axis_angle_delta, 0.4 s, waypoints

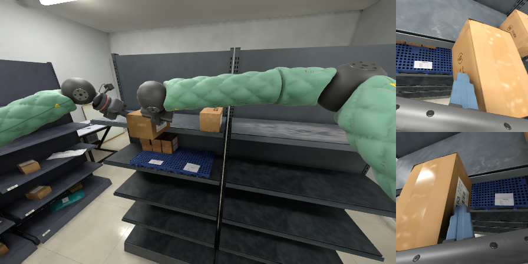R 653 325 1458, 72 35 -60, 26 -94 -22, 0. L 651 460 1460, 70 -35 -62, -26 -94 24, 0. Camera 152 32 1634, 90 22 -38, 24 -97 0

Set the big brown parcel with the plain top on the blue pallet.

right position: -0.1 0.7 -1.2; rotation: 0.63 -0.11 0.77 1.7
left position: -0.1 -0.8 -1.3; rotation: -0.67 -0.11 -0.74 1.6; gripper: 0.0
